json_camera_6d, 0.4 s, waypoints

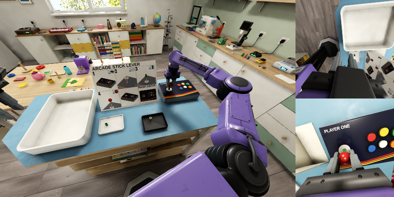R 169 -103 747, 0 68 73, 99 -12 11, 33. L -425 40 307, 0 68 73, 5 -73 68, 25. Head -26 47. Camera 573, 0 -68 -73
{"right": {"position": [0.169, -0.103, 0.747], "rotation": [-0.157, -0.720, 0.676, 0.988, -0.116, 0.106], "gripper": 0.033}, "left": {"position": [-0.425, 0.040, 0.307], "rotation": [-0.999, -0.036, 0.034, 0.049, -0.729, 0.683], "gripper": 0.025}, "head": [-0.453, 0.820]}

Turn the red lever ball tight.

{"right": {"position": [0.169, -0.103, 0.747], "rotation": [0.767, -0.469, 0.437, 0.641, 0.559, -0.525], "gripper": 0.000}, "left": {"position": [-0.425, 0.040, 0.307], "rotation": [-0.999, -0.036, 0.034, 0.050, -0.729, 0.683], "gripper": 0.025}, "head": [-0.452, 0.819]}
